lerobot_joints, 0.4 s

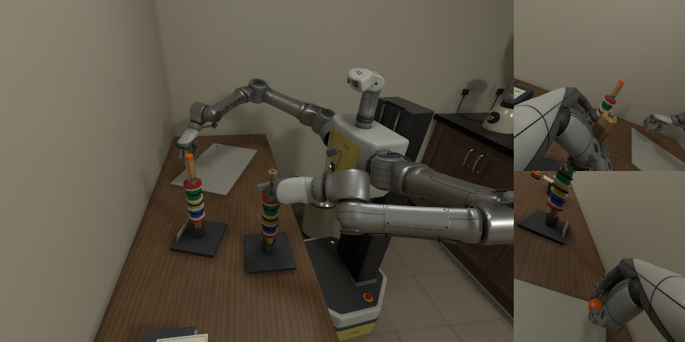R joints 93 67 -89 94 103 -44 2, 737 -246 123, 0 -1 -100, 74 68 0, 16, tips 16 33 134, 26 65 136, 6 65 135, -11 47 60. L joints 91 114 -92 128 -38 16 -149, 497 246 292, 13 -87 -47, -99 -15 0, 28, tips 15 -20 122, 17 -81 124, 7 -47 80, -11 -43 71. Torso joints 563. Base. Camera 691 834 710, -21 -83 -52, -97 23 2
{"right_j1.pos": 93.5, "right_j2.pos": 67.2, "right_j3.pos": -89.1, "right_j4.pos": 94.2, "right_j5.pos": 103.3, "right_j6.pos": -44.5, "right_j7.pos": 1.8, "right_grip.pos": 15, "right_thumb_x.pos": 15.6, "right_thumb_y.pos": 32.6, "right_thumb_z.pos": 134.4, "right_index_x.pos": 26.2, "right_index_y.pos": 64.5, "right_index_z.pos": 135.7, "right_middle_x.pos": 6.3, "right_middle_y.pos": 64.6, "right_middle_z.pos": 135.1, "right_ring_x.pos": -10.8, "right_ring_y.pos": 46.8, "right_ring_z.pos": 60.3, "left_j1.pos": 91.2, "left_j2.pos": 113.7, "left_j3.pos": -92.4, "left_j4.pos": 128.1, "left_j5.pos": -38.0, "left_j6.pos": 15.8, "left_j7.pos": -148.9, "left_grip.pos": 27, "left_thumb_x.pos": 14.6, "left_thumb_y.pos": -20.0, "left_thumb_z.pos": 122.4, "left_index_x.pos": 16.5, "left_index_y.pos": -81.4, "left_index_z.pos": 123.5, "left_middle_x.pos": 6.8, "left_middle_y.pos": -47.0, "left_middle_z.pos": 80.3, "left_ring_x.pos": -10.7, "left_ring_y.pos": -43.4, "left_ring_z.pos": 71.4, "t1.pos": 562.9, "forward.pos": 0.0, "left.pos": 0.0, "turn_left.pos": 0.0}

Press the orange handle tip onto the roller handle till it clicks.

{"right_j1.pos": 102.2, "right_j2.pos": 66.3, "right_j3.pos": -92.7, "right_j4.pos": 105.6, "right_j5.pos": 93.9, "right_j6.pos": -44.9, "right_j7.pos": 25.1, "right_grip.pos": 1, "right_thumb_x.pos": 15.6, "right_thumb_y.pos": 47.8, "right_thumb_z.pos": 130.3, "right_index_x.pos": 24.3, "right_index_y.pos": 56.2, "right_index_z.pos": 133.4, "right_middle_x.pos": 6.0, "right_middle_y.pos": 59.4, "right_middle_z.pos": 132.7, "right_ring_x.pos": -10.8, "right_ring_y.pos": 46.9, "right_ring_z.pos": 60.3, "left_j1.pos": 91.1, "left_j2.pos": 113.4, "left_j3.pos": -92.2, "left_j4.pos": 128.0, "left_j5.pos": -38.6, "left_j6.pos": 15.7, "left_j7.pos": -148.2, "left_grip.pos": 18, "left_thumb_x.pos": 16.0, "left_thumb_y.pos": -26.0, "left_thumb_z.pos": 122.4, "left_index_x.pos": 17.3, "left_index_y.pos": -72.6, "left_index_z.pos": 123.5, "left_middle_x.pos": 6.8, "left_middle_y.pos": -47.0, "left_middle_z.pos": 80.6, "left_ring_x.pos": -10.7, "left_ring_y.pos": -43.4, "left_ring_z.pos": 71.7, "t1.pos": 563.4, "forward.pos": 0.1, "left.pos": -0.1, "turn_left.pos": 0.0}
